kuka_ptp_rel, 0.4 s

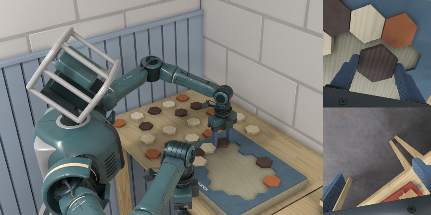R joints 116 66 -91 126 -68 102 -117, 331 -252 264, 0 0 -100, 0 100 0, 110. L joints 102 48 -114 79 100 -77 -32, 533 326 102, -1 1 -100, 87 49 0, 57. Torso joints 426. Base. Camera 274 -1179 1153, 2 86 -51, 100 -4 -4

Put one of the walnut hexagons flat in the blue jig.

L: PTP_REL {A1 -2.63, A2 -0.39, A3 -0.04, A4 -0.57, A5 -1.10, A6 2.28, A7 0.14}
L: GRIP(47.3)
